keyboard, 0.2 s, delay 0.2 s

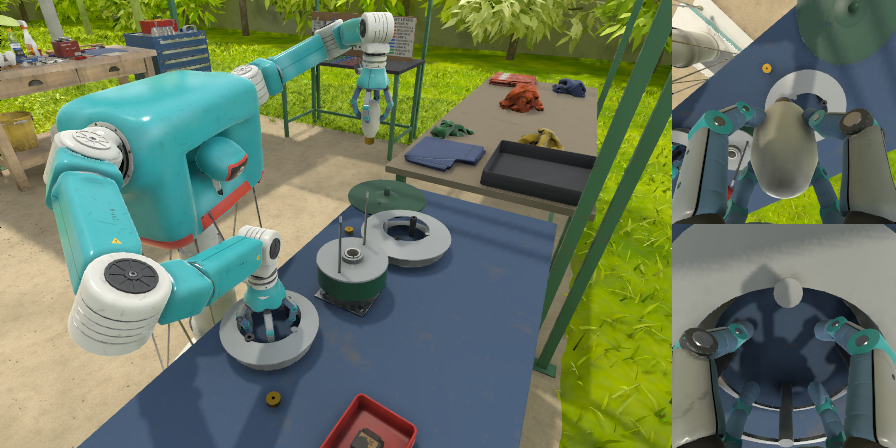R -141 635 577, 1 100 -1, 97 -1 25, 72, tips 0 -43 123, 43 0 123, 0 42 123, -43 0 123. L 98 306 1024, 0 100 0, 35 0 94, 45, tips 0 29 122, 29 0 122, 0 -29 122, -29 0 122. Base. Camera 679, 1 54 84, 100 -1 0

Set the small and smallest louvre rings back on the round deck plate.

R> f1 x1 L> x15
